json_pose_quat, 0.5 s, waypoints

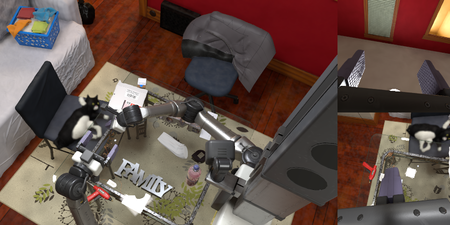R 683 -91 1186, 60 22 -77, 34 -94 0, 0. L 555 98 1494, 0 -100 0, 100 0 0, 94. Base. Camera 191 420 2482, 19 -47 -86, -88 -46 6
{"right": {"position": [0.683, -0.091, 1.186], "rotation": [0.059, -0.925, -0.163, -0.337], "gripper": 0.000}, "left": {"position": [0.555, 0.098, 1.494], "rotation": [0.501, 0.500, 0.499, -0.500], "gripper": 0.094}, "base": [0.000, 0.000, 0.000]}

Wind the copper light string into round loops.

{"right": {"position": [0.684, -0.092, 1.233]}, "left": {"position": [0.555, 0.098, 1.541]}}
